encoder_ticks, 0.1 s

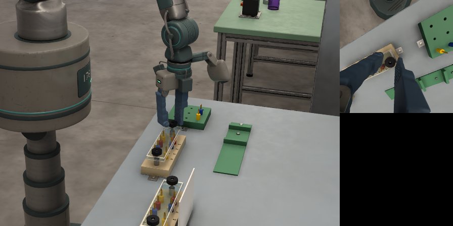R joints 28 45 111 -1 24 25, 480 -239 72, 0 -1 -100, 79 62 0, 33. Torso joints 313. Camera 601 -1638 752, -9 90 -43, 99 11 3
2365,2561,3309,2039,2317,2331,33,313

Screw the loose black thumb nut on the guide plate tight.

2365,2555,3324,2045,2307,2013,33,313
